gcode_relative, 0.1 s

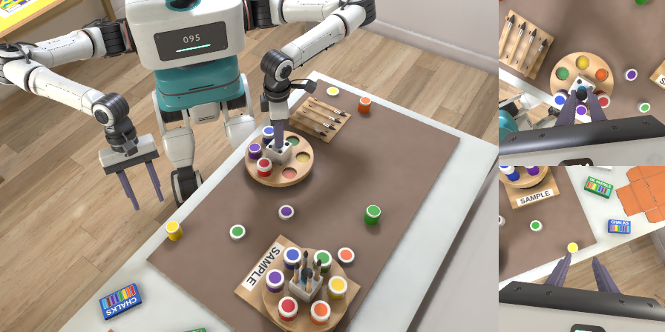R 547 -199 914, 33 5 -94, 17 -99 1, 52. L 417 181 893, 1 1 -100, 98 -18 1, 25. Base. Camera 1188 -25 1790, -61 9 -79, 22 97 -6

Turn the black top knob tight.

T2 G91 G1 X0.4 Y0.4 Z0.0 A0.0 B0.2 C-11.0 S0.0
